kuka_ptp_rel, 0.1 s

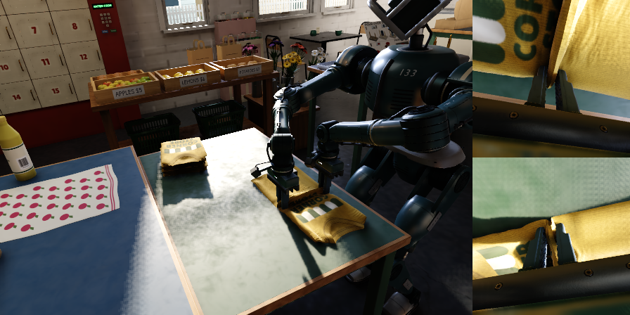R joints 77 4 -87 61 78 -85 -122, 528 12 16, 0 0 -100, 0 -100 0, 14. L joints 92 16 -111 108 -95 70 -88, 365 14 16, 1 0 -100, 0 -100 0, 13. Torso joints 289. Base. Camera 966 688 618, -35 -81 -47, -90 43 -7

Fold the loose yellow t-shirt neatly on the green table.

R: PTP_REL {A1 0.00, A2 -0.11, A3 -0.04, A4 0.00, A5 -0.14, A6 0.07, A7 0.14}
R: GRIP(9.4)
L: PTP_REL {A1 -0.08, A2 0.21, A3 -0.02, A4 0.00, A5 0.09, A6 -0.08, A7 -0.29}
L: GRIP(9.5)
